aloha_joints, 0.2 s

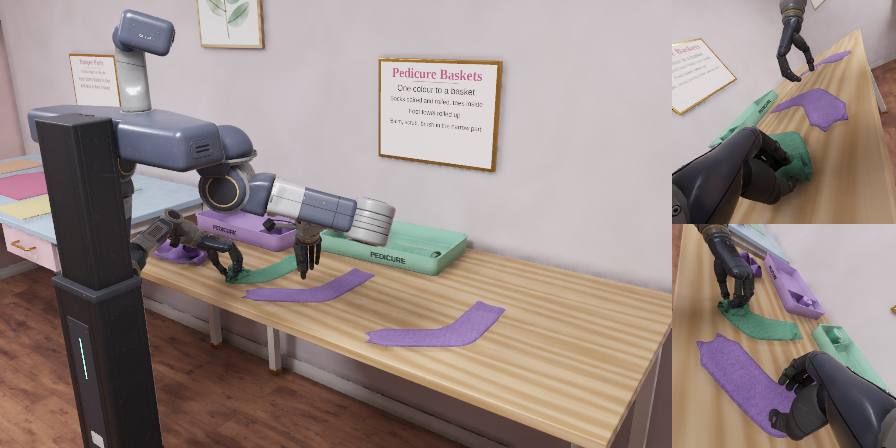R joints 55 74 -111 111 52 -42 25, 427 -99 87, 0 1 -100, 71 70 1, 35, tips 15 22 124, 21 72 125, 4 71 125, -12 71 121, -28 74 109. L joints 15 -3 10 98 57 -84 -78, 407 168 22, 18 -29 -94, -58 74 -34, 8, tips 15 -34 125, 21 -58 126, 4 -58 126, -13 -59 122, -28 -60 109. Torso joints 609. Base. Camera -740 -1130 751, 75 58 -32, 61 -79 -2
[0.267, -0.059, 0.171, 1.717, 0.990, -1.461, -1.353, 0.09, 0.015, -0.034, 0.125, 0.021, -0.058, 0.126, 0.004, -0.058, 0.126, -0.013, -0.059, 0.122, -0.028, -0.060, 0.109, 0.963, 1.286, -1.936, 1.938, 0.904, -0.735, 0.431, 0.36, 0.015, 0.022, 0.124, 0.021, 0.072, 0.125, 0.004, 0.071, 0.125, -0.012, 0.071, 0.121, -0.028, 0.074, 0.109, 0.609, 0.000, 0.000, 0.000]

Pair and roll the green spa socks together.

[0.262, -0.057, 0.166, 1.711, 0.988, -1.450, -1.351, 0.00, 0.015, -0.041, 0.124, 0.021, -0.052, 0.125, 0.004, -0.052, 0.125, -0.013, -0.053, 0.122, -0.027, -0.055, 0.109, 0.962, 1.286, -1.936, 1.937, 0.904, -0.735, 0.431, 0.36, 0.015, 0.022, 0.124, 0.021, 0.073, 0.124, 0.004, 0.072, 0.125, -0.012, 0.071, 0.121, -0.028, 0.074, 0.109, 0.609, 0.000, 0.000, 0.000]
